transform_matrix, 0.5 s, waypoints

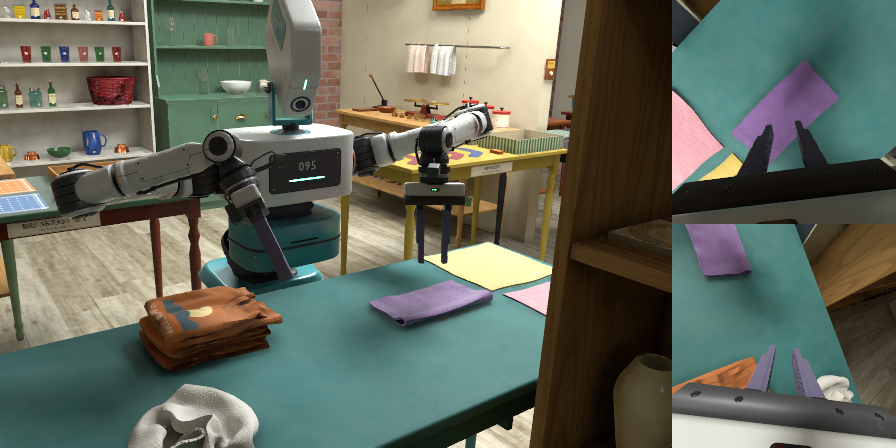R 477 -252 933, 51 21 -83, 79 -49 36, 30. L 455 137 884, 17 -10 -98, -59 -81 -2, 40. Base. Camera 1396 -782 1350, -79 55 -29, 57 82 2
right matrix: 0.332 0.793 0.511 0.477 0.846 -0.489 0.211 -0.252 0.417 0.362 -0.834 0.933; gripper: 0.030
left matrix: 0.793 -0.585 0.169 0.455 -0.578 -0.810 -0.098 0.137 0.194 -0.020 -0.981 0.884; gripper: 0.040
base: 0.000 0.000 0.000

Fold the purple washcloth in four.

right matrix: 0.463 0.709 0.531 0.523 0.805 -0.588 0.084 -0.355 0.372 0.389 -0.843 0.941
left matrix: 0.950 -0.304 0.069 0.467 -0.304 -0.953 -0.007 0.074 0.068 -0.015 -0.998 0.882
base: -0.001 0.000 0.000
